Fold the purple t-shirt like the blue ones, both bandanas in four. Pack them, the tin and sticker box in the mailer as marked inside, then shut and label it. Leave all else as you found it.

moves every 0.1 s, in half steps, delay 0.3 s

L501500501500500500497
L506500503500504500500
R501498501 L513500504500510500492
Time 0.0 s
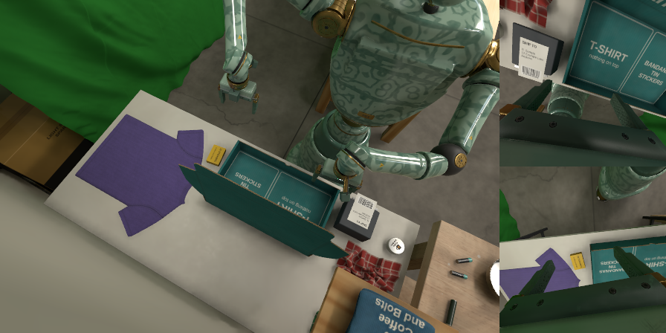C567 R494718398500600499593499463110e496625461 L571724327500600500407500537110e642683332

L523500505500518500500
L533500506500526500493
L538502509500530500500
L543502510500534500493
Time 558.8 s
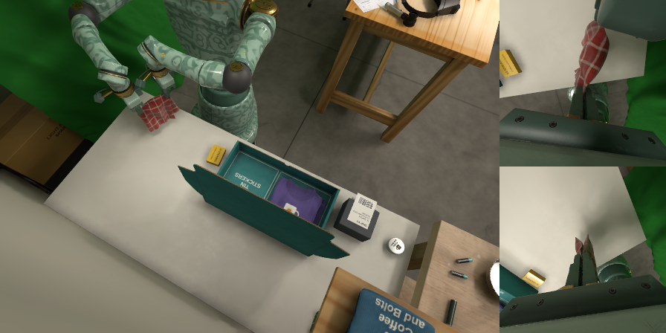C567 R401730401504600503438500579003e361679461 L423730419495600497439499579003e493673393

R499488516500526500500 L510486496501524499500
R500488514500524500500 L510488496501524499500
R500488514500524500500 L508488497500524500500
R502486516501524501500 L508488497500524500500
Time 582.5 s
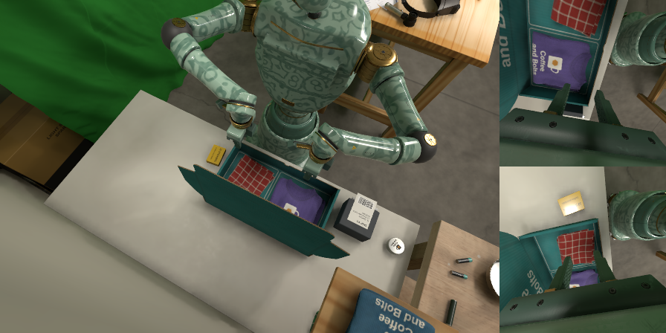C567 R497720365500600500544500590040e449658419 L553721338500600500552500586047e624682341

R508498518500472500500 L503506508496534499500
R508496518501472499500 L502504507494534497505
R509496520501472499500 L503504506494534497500
R506498520500474500500 L502504507496534499505
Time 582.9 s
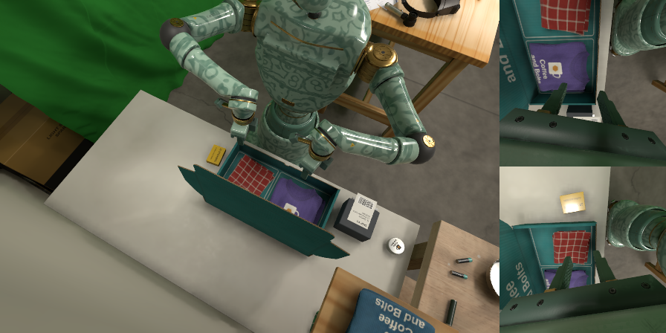C567 R499720369499600500523500597040e447659420 L554722339500600496573503569058e624685341

R506498520500474500500 L502506507494534500500
R508498518500474500500 L502506507494534500505e500522503
R508498518500472500500 L503504508494534497500
R508496518500472500500 L502504507494534497505
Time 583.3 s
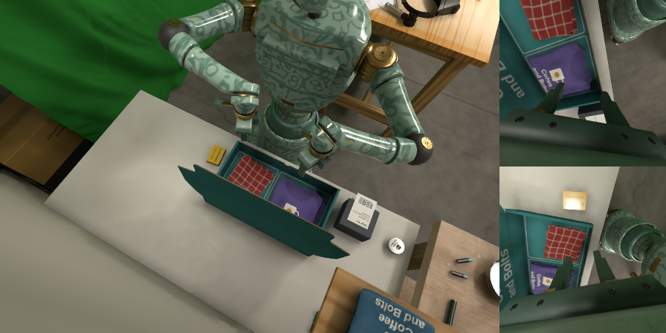C567 R500720373500600500505500600040e446660421 L554723341500600492587504550068e624687341

R508496518500474500500 L502504507496534499500
R508498518500474500500 L502506507496534499506
R508498518500472500500 L502506507496534499500
R506498520501472501500 L502504507496536499505
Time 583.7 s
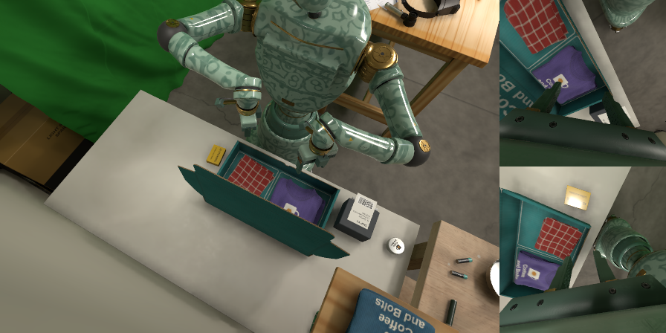C567 R502719377500600500484500599040e445662422 L554724342499599488597504525078e625691342

R506498520503472500500 L502504507494536497500
R509496520501472499500 L503506508494534497505
R508496518500474500500 L500504508494534500500
R508498518500474500500 L502504507494534500504
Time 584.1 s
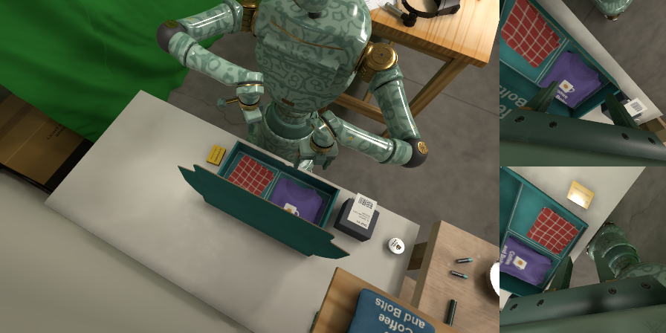C567 R503719381499600500464500593040e444663422 L555726343496599486600504498089e625695343

R508498518500474500500 L502504507496532499500
R506498517500476500500 L502504507496530499500
R506498514500482500500 L500504506496524499500
R504498510500488500500 L502502504499516499500
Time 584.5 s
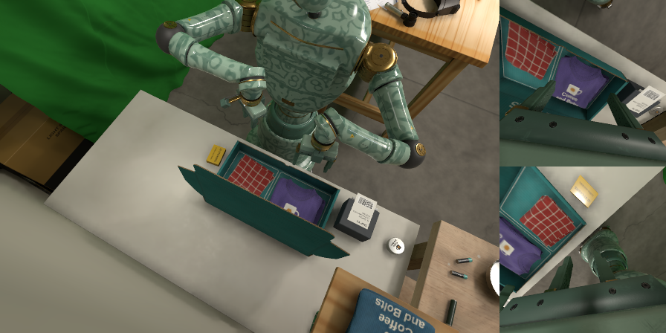C567 R505718385500600500443500582040e443665423 L555727345492598482595502468098e626700344

hold
R501500501501498499500 L501500501500502500503
hold
R500498500500500500500
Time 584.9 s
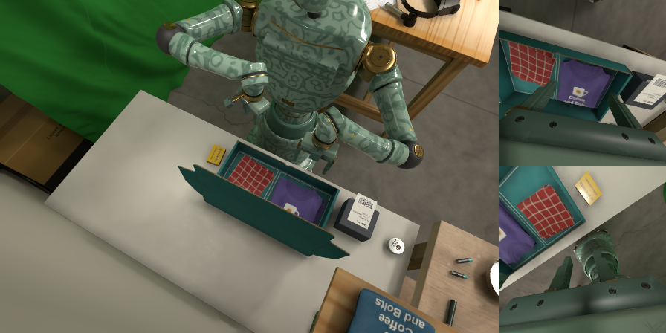C567 R506718388500600500433500574040e442665423 L555728346490598482589500454098e627702345

hold
hold
hold
B501502500
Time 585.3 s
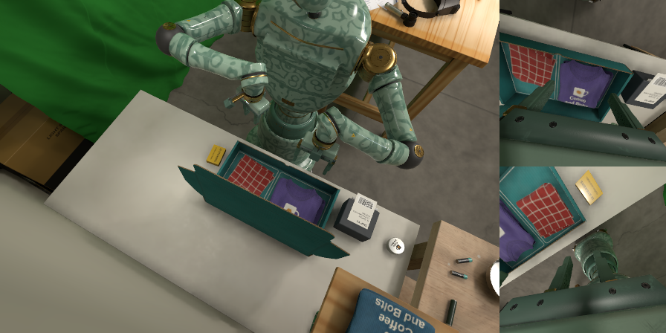C567 R506718388500600500433500574040e442665423 L555728346490598482588500453101e627702345

B503509500
R501500501 L500500500 B507518500
R504500498 B511527499
B514536499
B516544499
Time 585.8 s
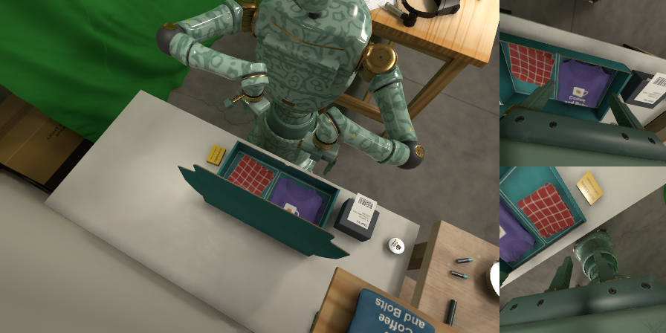C567 R507718387500600500433500574040e444665422 L556728345490598482588500453101e628702343

B519550499
B521555499
B522559499
B523561498
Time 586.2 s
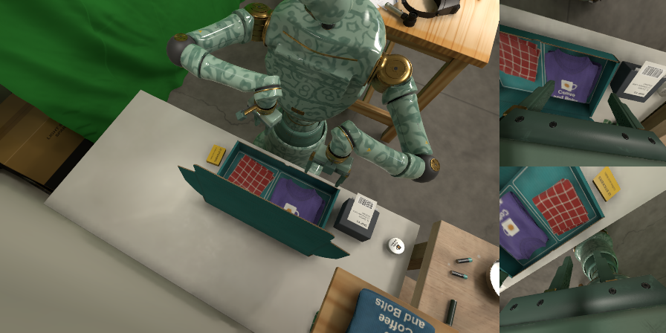C567 R517718375500600500433500574040e454665410 L566728333490598482588500453101e638702331

B524562499
B524561499
B523560499
B521557499
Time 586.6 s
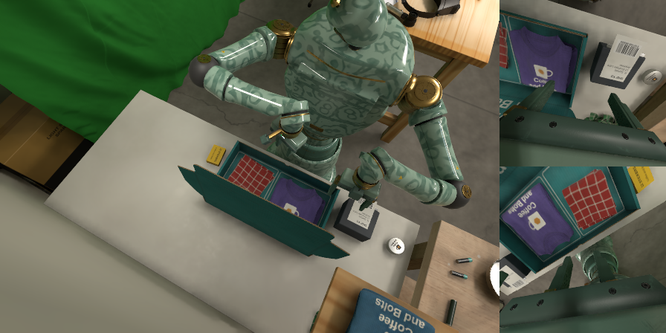C567 R538718351500600500433500574040e477665384 L587728309490598482588500453101e661702304

B520552499
B518545499
B514538499
B511530499
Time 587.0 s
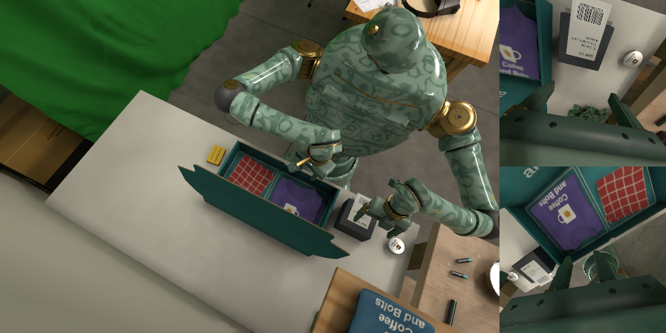C567 R554718332500600500433500575040e491665369 L603728290490598482588500453101e674702289

B508520499
B505511500
hold
hold
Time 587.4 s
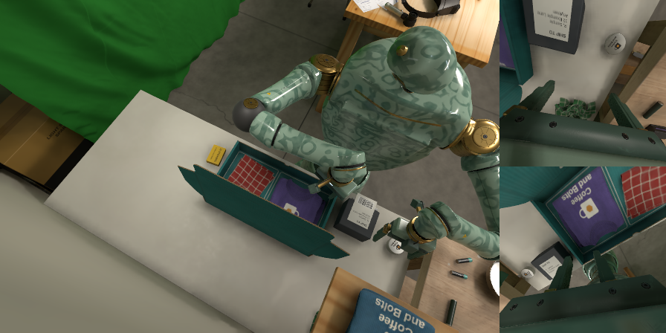C567 R566718319500600501434499575040e503665355 L615728276490598482588501452101e686702274

hold
hold
hold
L497508494
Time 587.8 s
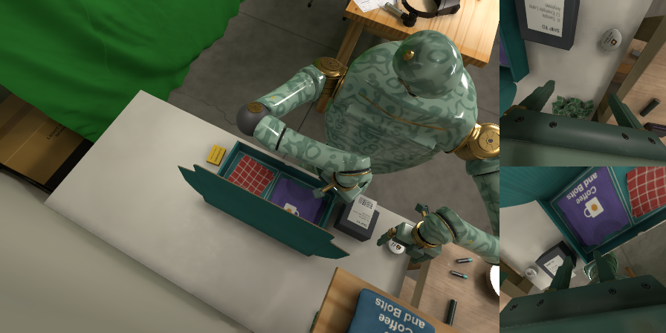C567 R568718316500600500434500575040e505665353 L616728274490598482588500452101e688702272

L494518489497500500500e502512504
L490530479496500502500e500520506
L485538469494500503500
L481542465493500504500
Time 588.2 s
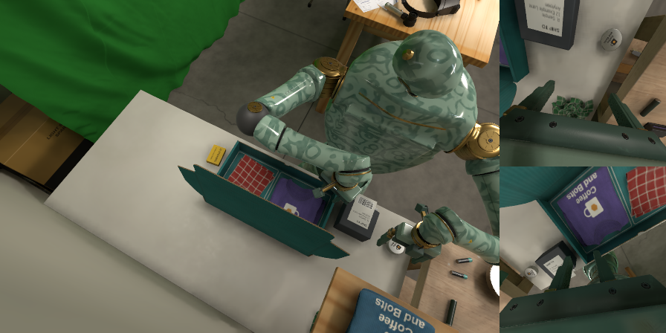C567 R568718317500600500434500575040e505665353 L616729273490598482588500452101e688703272

L478542462493500504500
L479542461493500504500
L479540458492500503500
L478538457492500503500
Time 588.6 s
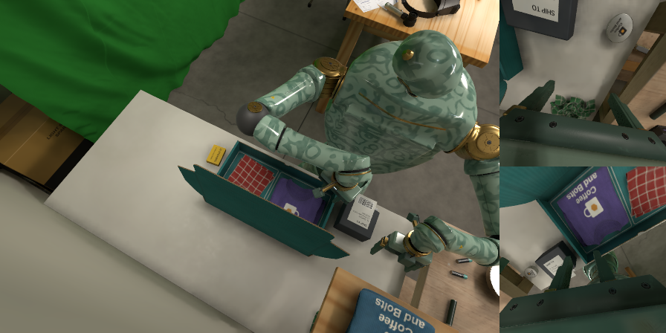C567 R568718316500600500434500575040e505665353 L612738266488597478588500452101e686713275

L478536457492500503500
L478534457493500504500
L476530455493500504500
L476530455e472526515
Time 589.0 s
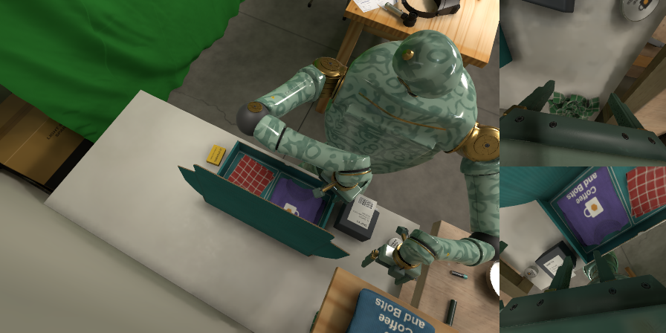C567 R568718316500600500434500575040e505665353 L608746258486596474588500452101e683721278

L475528457e468520511
L475526454
L473524453
L473522453
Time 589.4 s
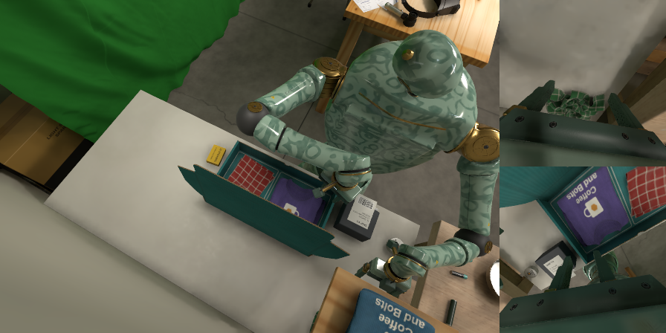C567 R568718316500600500434500575040e505665353 L602753248484594471588500452101e677727282

L475518454
L481512465
L487506476
L493502487
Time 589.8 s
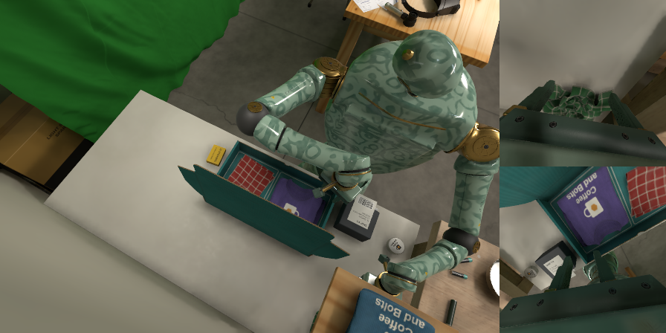C567 R568718316500600500434500575040e505665353 L597760238484594471588500452101e670728282

hold
hold
hold
hold
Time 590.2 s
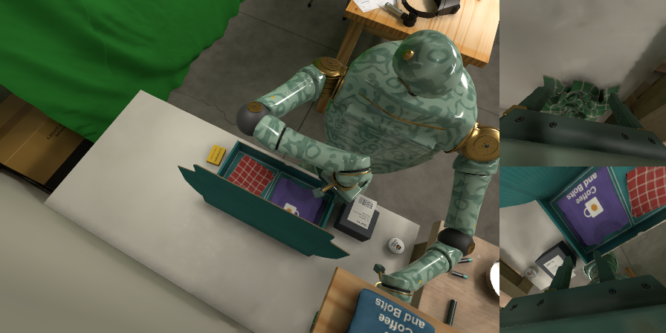C567 R568718316500600500434500575040e505665353 L593762232484594470588500452101e665727281

Le511484488
L499498501e519464477
Le522454471
Le521454473
Le518452476
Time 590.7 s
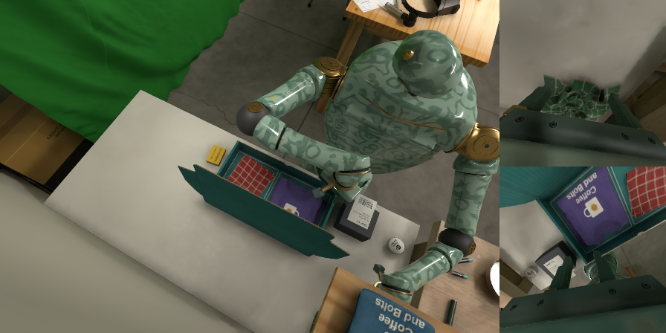C567 R568718317500600500434500575040e505665353 L593762232484594470588500452101e666726280

Le512450478
Le509456481
hold
hold
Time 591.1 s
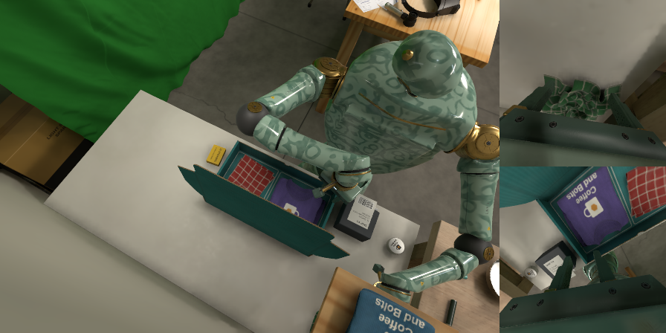C567 R568718316500600500434500575040e505665353 L593762232484594470588500452101e671713273

hold
hold
hold
L500500494503500500500
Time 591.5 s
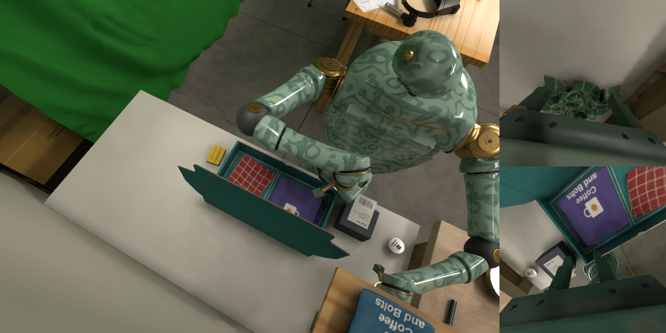C567 R568718316500600500434500575040e505665353 L593762232484594470588500452101e671710272

L500500489507500496504
L498502482511498494500
L497504477515498493503
L495508476518500490500
L495510479518500490500
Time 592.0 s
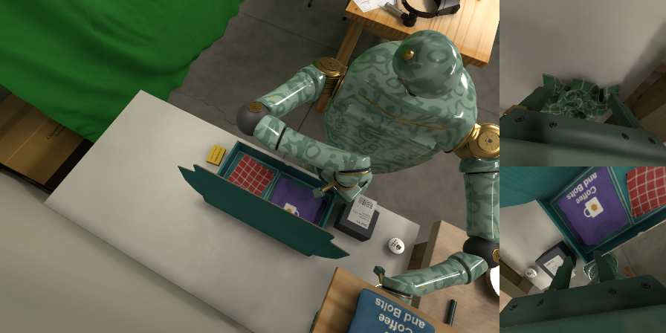C567 R568718316500600500434500575040e505665353 L593762231485595473588500452105e669709272

L495512485517500491500
L496514490517500491500
L497518492515500493500
L496522493511500494500
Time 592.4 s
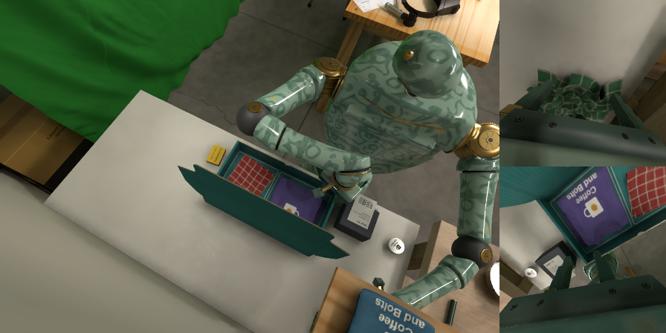C567 R568718316500600500434500575040e505665353 L592764226492599485588500453108e659707272

L498520496508500494500
L501514499506500497500
L500506500501500499500
hold
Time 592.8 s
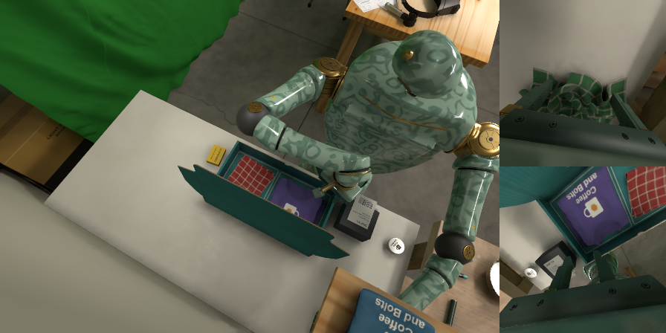C567 R568718316500600500434500575040e505665353 L591769223498600498588501453108e642705275

hold
hold
hold
L501502501
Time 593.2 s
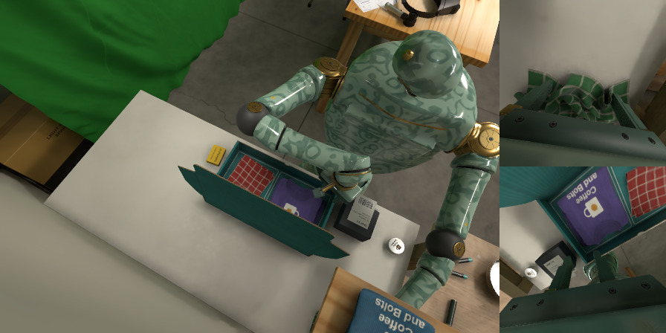C567 R568718316500600500434500575040e505665353 L591770223500600500588500453108e640704276

L501504501
L501506501
L500506500
L500506500
L499506501
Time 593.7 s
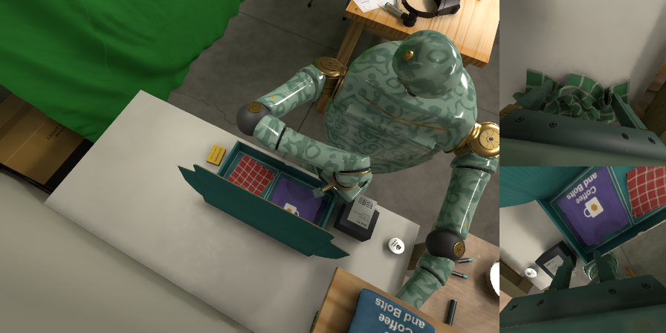C567 R568718317500600500434500575040e505665353 L591771223500600500588500453108e640705276

L501504501
L501498501
hold
hold
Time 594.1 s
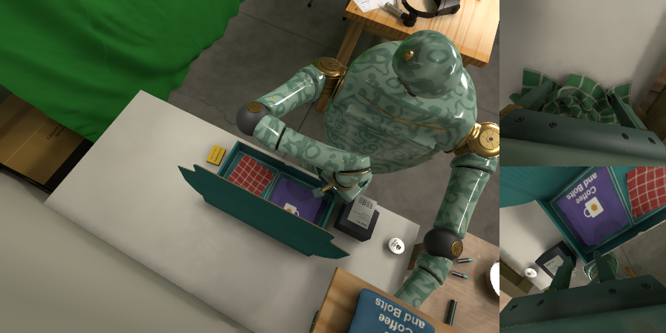C567 R568718317500600500434500575040e505665353 L591772223500600500588500453108e639705276

hold
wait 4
L500500500
L500502500
L500504503
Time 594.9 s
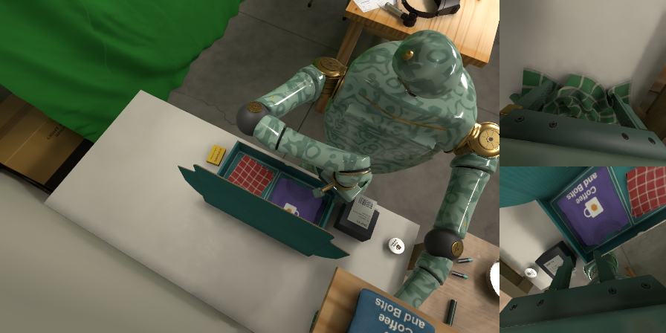C567 R568718317500600500434500575040e505665353 L591772223500600500588500453108e640705276

hold
hold
hold
L502504504
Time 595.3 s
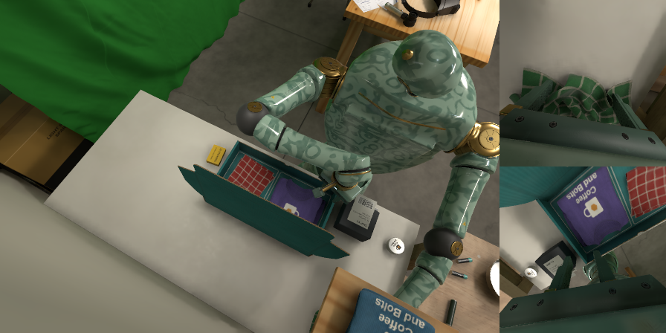C567 R568718317500600500434500575040e505665353 L591772223500600499588500453108e639705276

L504502510
L509502520
L513502529
L515502534
L516502535
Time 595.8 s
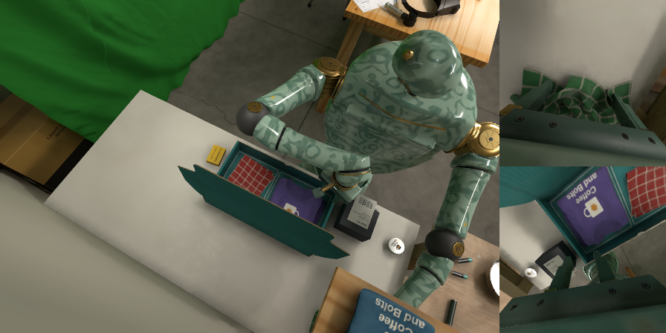C567 R568718317500600500434500575040e505665353 L591772224500600499588500453108e642706276

L516502538
L518504539
L516502538
L516502538
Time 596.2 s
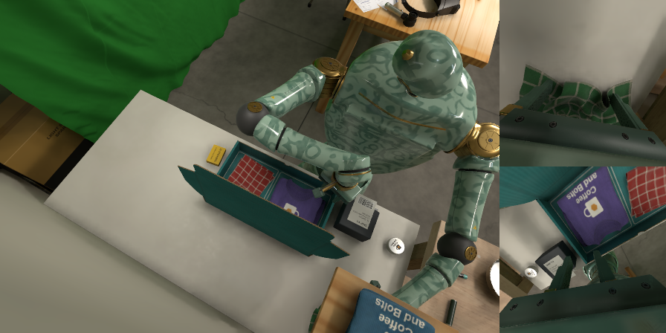C567 R568718317500600500434500575040e505665353 L594772230499600499588500453108e653710274

L516504538
L516502538501500499500
L516502538
L516504538
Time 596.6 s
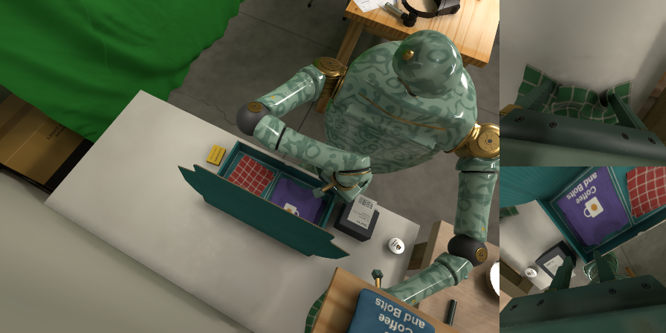C567 R568718317500600500434500575040e505665353 L597772238499600499588500453108e662712273

L516504538
L518502539501500499500
L518502539
L516502538
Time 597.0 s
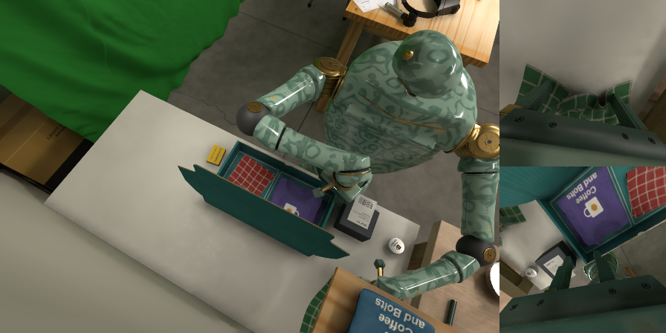C567 R568718317500600500434500575040e505665353 L601772247499600499588500453108e670713273

L516502538
L516504538
L516502538
L516502538
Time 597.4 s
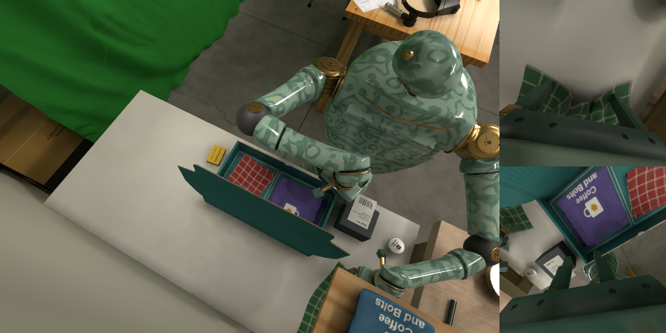C567 R568718317500600500434500575040e505665353 L604772254500600500588500453108e675714274

L516502538
L515502536
L513502529
L510502521
